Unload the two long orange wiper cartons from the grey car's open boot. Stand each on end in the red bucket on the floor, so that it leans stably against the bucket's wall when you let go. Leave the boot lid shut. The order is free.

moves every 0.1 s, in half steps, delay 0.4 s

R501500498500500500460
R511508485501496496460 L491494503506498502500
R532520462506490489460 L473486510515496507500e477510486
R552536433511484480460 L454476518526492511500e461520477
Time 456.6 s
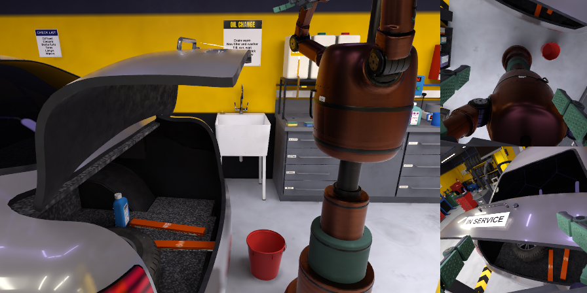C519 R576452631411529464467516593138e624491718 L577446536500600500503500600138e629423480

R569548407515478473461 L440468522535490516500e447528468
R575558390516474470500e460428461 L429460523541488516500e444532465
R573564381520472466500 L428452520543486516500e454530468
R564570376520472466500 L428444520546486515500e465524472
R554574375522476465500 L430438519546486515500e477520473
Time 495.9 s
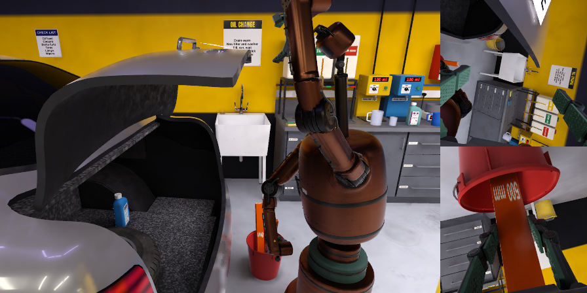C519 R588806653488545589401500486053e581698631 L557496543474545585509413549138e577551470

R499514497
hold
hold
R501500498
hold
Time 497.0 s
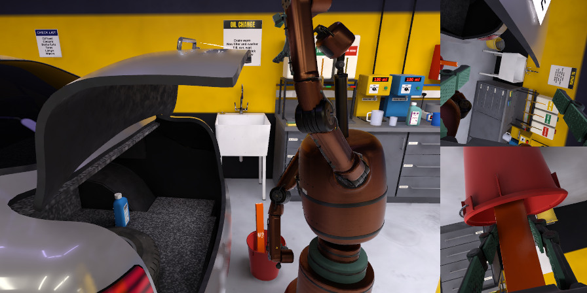C519 R589814652487546588401500486059e589704626 L557496543474545585509413549138e577552470

R501498496
R505488478
R507474454
R499458428495496503500
R483442410490492505500
R465428404483486507500
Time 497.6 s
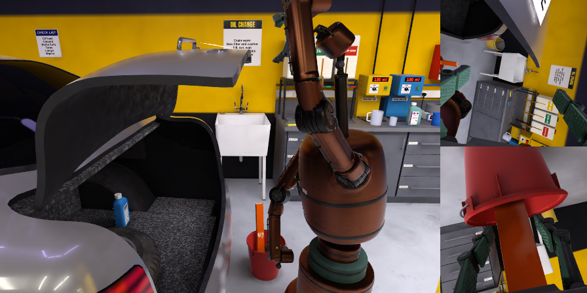C519 R589814651487546588401500486074e589703626 L557496543474545585509413549138e577552470

R449416407476482509500
R438408414473480512500
R432402420470480513500
R428398425470482513500
R426394431470482513500
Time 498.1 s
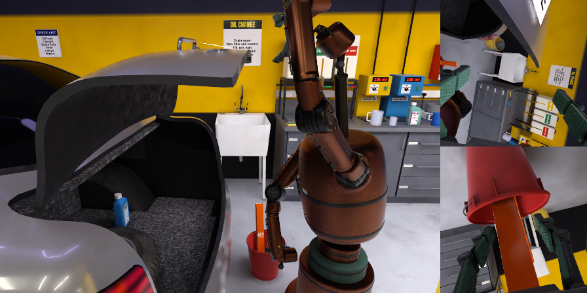C519 R585803635481553583402495480074e578695623 L557496543474545585509413549138e577552470

R427392436470484513500
R429388441470484513500
R430386443472484514500
R432384446474486515500
R434384446474488515500
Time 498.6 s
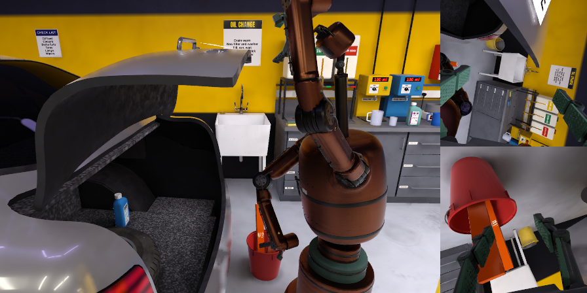C519 R572784621466566567406482470074e560677625 L557496543474545585509413549138e577552470

R435384449476488515500
R440388453479490514500
R447396457479490512500e470410520
R455410464484492511500
R463424471487494508500
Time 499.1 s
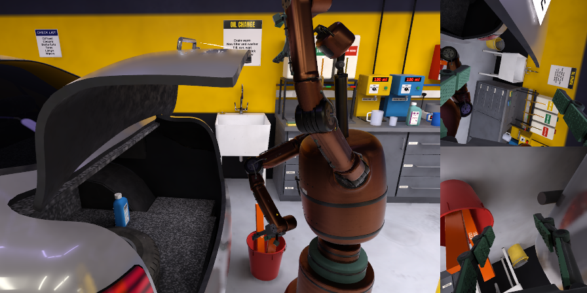C519 R559762610454573550412468466074e548655627 L557496543474545585509413549138e577552470

R475450479492496506500
R487470489
hold
hold
hold
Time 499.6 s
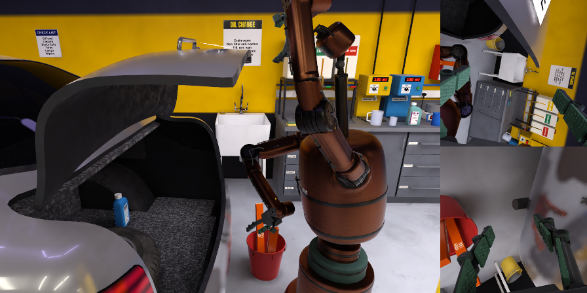C519 R550745603447575539416458466074e543640630 L557496543474545585509413549138e577552470

R500500500
hold
hold
hold
R500502500
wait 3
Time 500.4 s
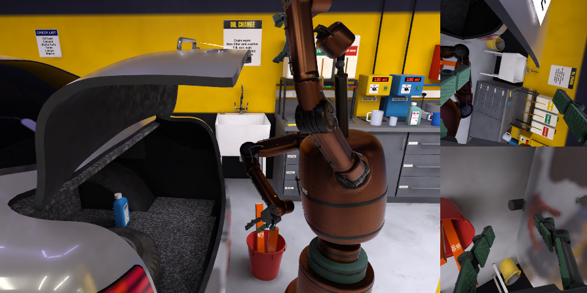C519 R550744602446575538416457466074e543639630 L557496543474545585509413549138e577552470

hold
R502494501 L504494501499500502500
R500478500499500502500e506480506 L506480500e505480504
R500458500e512460508 L508460501e508462507
R499442502e517442512 L510442501e511444510
R500436500e519434513 L508436501e513438513
R500442500e519438513 L500442500e510442508
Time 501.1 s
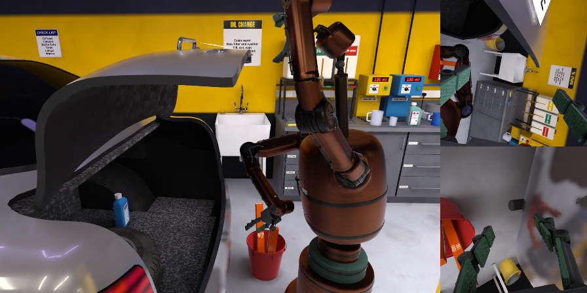C519 R550743602446575538416457466074e543639630 L557495543473545585509413549138e577551470

R500458500e518452510 L491456501e505456504
L489476501
hold
R502498501
hold
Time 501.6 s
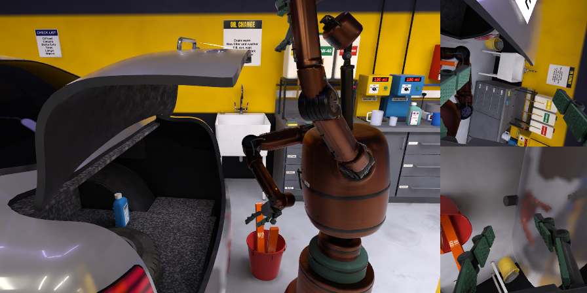C519 R550732602446575538417457466074e546628632 L558484543473545585510413549138e579540472

hold
hold
hold
R486472497494500500460
R472444495487500500460
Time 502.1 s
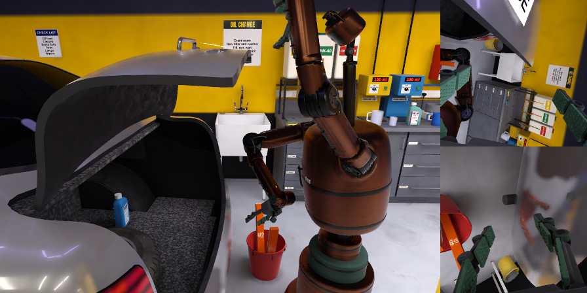C519 R550731602446575538417457466074e547626633 L557483543473545585510413549138e579539472

R457408490481500500460
R447386487477500501460
R442370485474500502460
R440360484472500503460
R442354485472500503460
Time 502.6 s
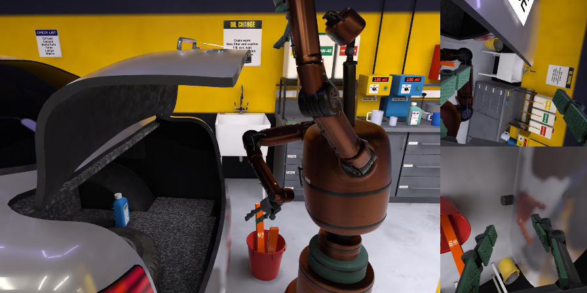C519 R547725602446577534417455468057e546620637 L557483543473545585510413549138e579539472

R446352484472502503500
R451350484472502501500
R455348483473504504500e544388584
R461346485473504504500e553394576
R466346487473506504500
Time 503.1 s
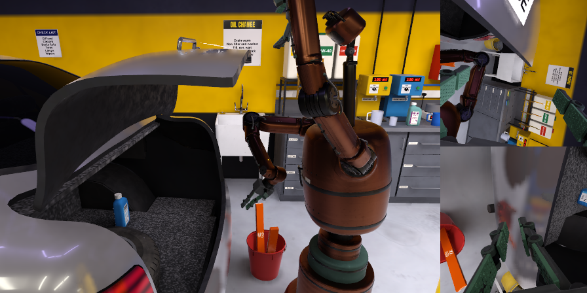C519 R536699599445581520417449477013e548596654 L557483543473545585510413549138e579539471

R475344487473506504500
R478344489473508504500
R487342489473508504500
R494342492475508504500e567432558
R502342494475510504500e570434557
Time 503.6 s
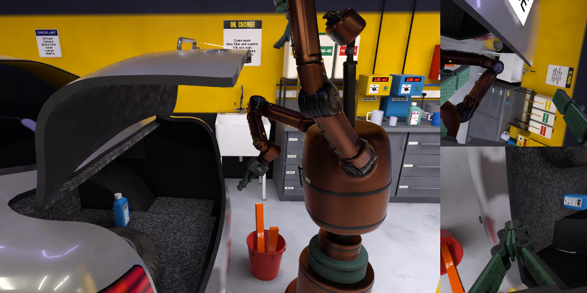C519 R528669596444582507417445489000e558576669 L557483543473545585510413549138e579539471

R508342496475510504500e570440551
R513342498475510504500e570448551
R520342498475510504500e569452546
R525342500475510504500e568458544
R529344501475510504500e567462539
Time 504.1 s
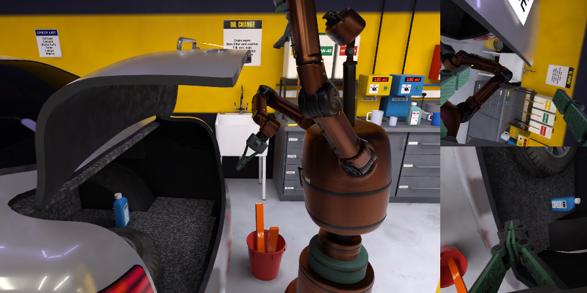C519 R527639594442581496419442504000e571563681 L557483543473545585510413549138e579539472

R531344502475510504500e565464534
R533346503473510504500e562468529
R537346502473510504500e559468524
R539346504473510504500
R540346505473510504500
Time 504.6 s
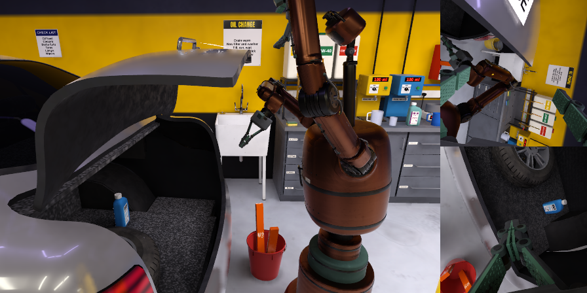C519 R531609595439578487421441519000e584555689 L557483543473545585510413549138e579539472

R540346505474510502500
R542346508474512502500
R542348508474512502500e542470501
R544348508474510502500e540470501
R543348510474510502500e539470498
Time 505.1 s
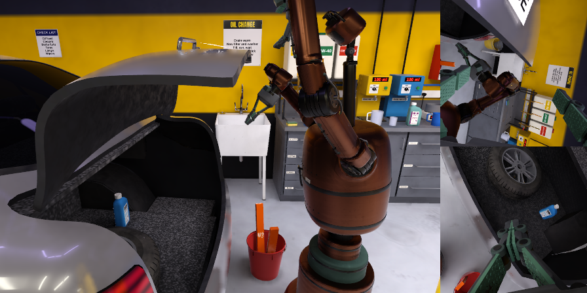C519 R538579595436574478424445535000e594550693 L557483543473545585510413549138e579539471

R544348513472510501500e532470494
R542348514472510501500e528470490
R542348514470510501500e525470487
R539346515470510503500e525468483
R536346518468510502500e522466478
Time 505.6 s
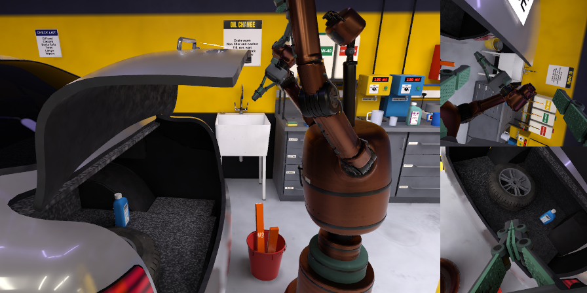C519 R546549597434569470428451549000e601544693 L557483543473545585510413549138e579539472

R531346521468510502500e521464473
R522346524466512501500
R506346525466514501500
R480352529464518501500
R451362532464520501500
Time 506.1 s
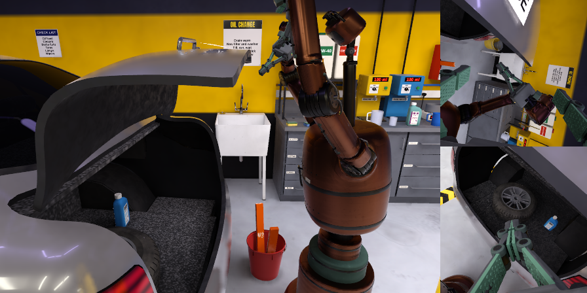C519 R554520600431561461431463563000e606538690 L557483543473545585510413549138e579539471

R415390535467524497500
R384416537472528497500
R360448534478530497500
R348470532482532496500
R343490530484534497500
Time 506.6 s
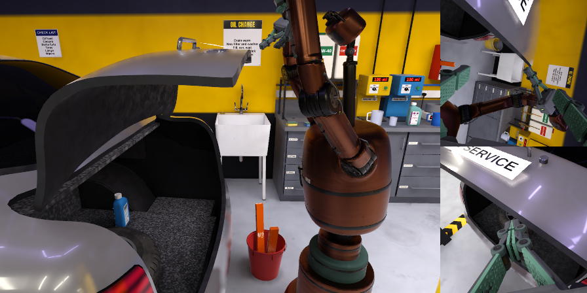C519 R550492606427552455439480576000e607531681 L557483543473545585510413549138e579539472

R341502529487536496500
R339512527488536498500
R342522525490536499500
R351528524492536499500
R363532524494534500500
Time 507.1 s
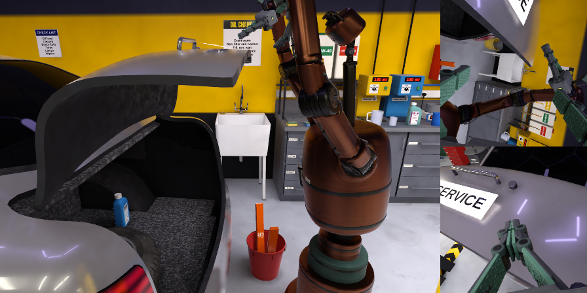C519 R522485612422550464455493589000e599527670 L557483543473545585510413549138e579539472

R386540521496530501500
R410544517495526503500
R441536512497518503500e486510504
hold
hold
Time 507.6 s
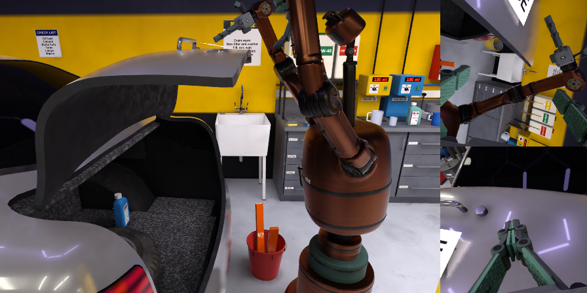C519 R495490616416551479475499597000e591528659 L557483543473545585510413549138e579539472

hold
hold
hold
R516516497501500498500
R534534494
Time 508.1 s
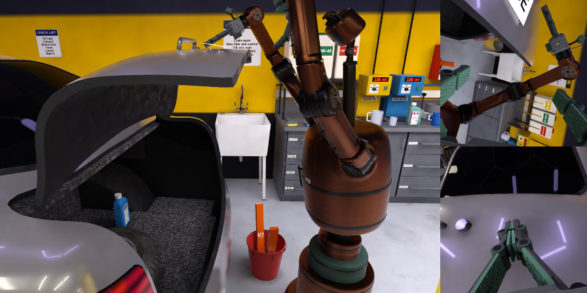C519 R488494618414549485483500598000e589529660 L557483543473545585510413549138e579539472

R558560490501500496500
R575580489
R588598489501500496500
R595624487503500491500
R593636487
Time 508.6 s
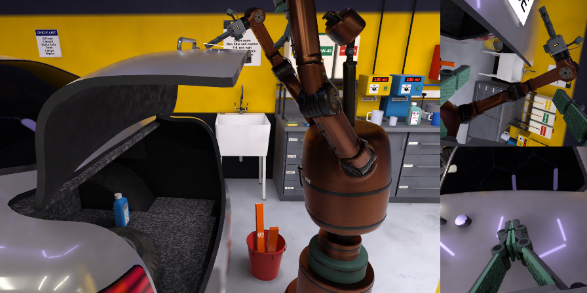C519 R491498617415550485483500599000e591530665 L557483543473545585510413549138e579539472

R587640487502498488500
R580644489e537540573
R573646489502498488500
R566650490
R558652490501500490500
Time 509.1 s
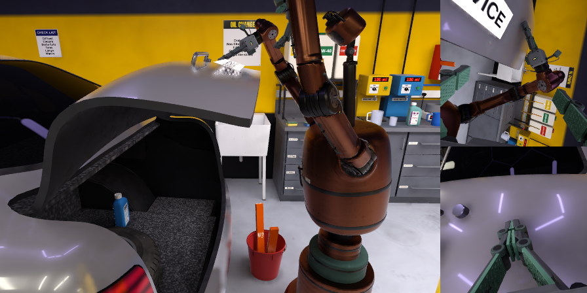C519 R508518615415550486484500599000e598538684 L557483543473545585510413549138e579539472

R551656492501500490500
R542656493501500490500e520536540
R535658495e518534535
R527658496503500492500e513532532
R518660496503500492500e504532527
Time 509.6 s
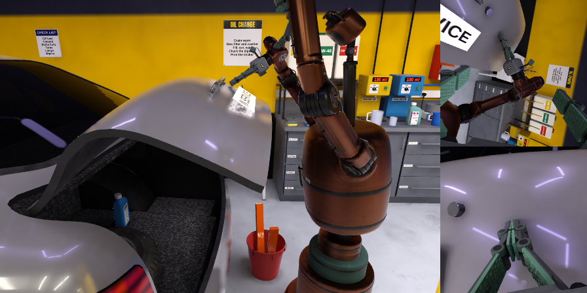C519 R521545613417553486483500599000e605546696 L557483543473545585510413549138e579539472

R511660497501500492500e497532520
R503660499501500492500e489532515
R494658500501500492500e481532513
R487658502501498492500e473532506
R480658502503498492500e464530501
